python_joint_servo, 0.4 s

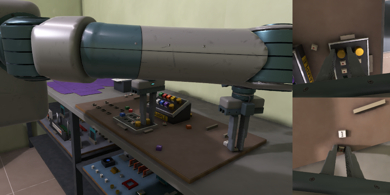R joints 92 53 -102 94 -90 79 -22, 630 -367 34, 0 0 -100, 90 -44 0, 22. L joints 86 11 -92 105 85 -88 5, 507 -53 48, 0 0 -100, -100 0 0, 30. Torso joints 659. Base. Camera -46 -742 397, 60 75 -28, 79 -61 3
right.servo_j([1.605, 0.919, -1.783, 1.648, -1.571, 1.380, -0.392])
right.gripper.move(0.022)
left.servo_j([1.497, 0.185, -1.606, 1.832, 1.481, -1.542, 0.082])
left.gripper.move(0.030)
torso.move(0.659)
base.move(0.000, 0.000, 0.000)

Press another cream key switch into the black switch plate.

right.servo_j([1.604, 0.919, -1.782, 1.648, -1.571, 1.380, -0.393])
right.gripper.move(0.019)
left.servo_j([1.511, 0.184, -1.594, 1.835, 1.500, -1.553, 0.084])
